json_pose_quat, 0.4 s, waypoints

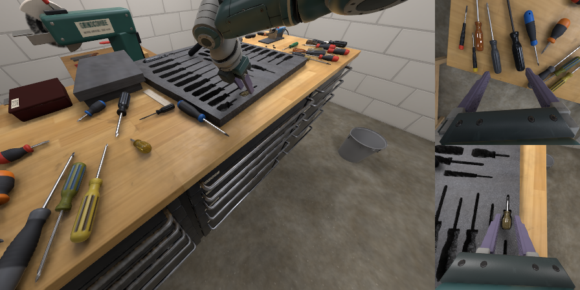R 424 -421 51, 4 -64 -76, -100 -6 0, 30. L 387 299 124, 8 -3 -100, 42 -91 6, 80. Camera 157 -53 283, 48 -44 -76, -68 -74 0
{"right": {"position": [0.424, -0.421, 0.051], "rotation": [0.236, 0.684, -0.643, 0.250], "gripper": 0.030}, "left": {"position": [0.387, 0.299, 0.124], "rotation": [0.022, 0.975, 0.217, 0.035], "gripper": 0.080}}

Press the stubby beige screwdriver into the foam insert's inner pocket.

{"right": {"position": [0.425, -0.423, 0.055], "rotation": [0.235, 0.684, -0.644, 0.250], "gripper": 0.009}}
